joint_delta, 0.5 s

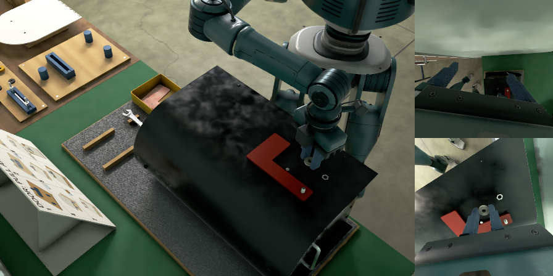R joints 97 21 -96 85 -84 87 -70, 495 -60 294, 0 0 -100, 72 69 0, 23. L joints 135 2 -128 38 123 -108 63, 559 162 600, 12 31 -94, 66 -74 -16, 110. Torso joints 450. Base. Camera 1154 -137 1106, -63 -15 -77, -23 97 0

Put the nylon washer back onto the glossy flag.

R510436527302512548151494 L501501500502500500501500 B500500500
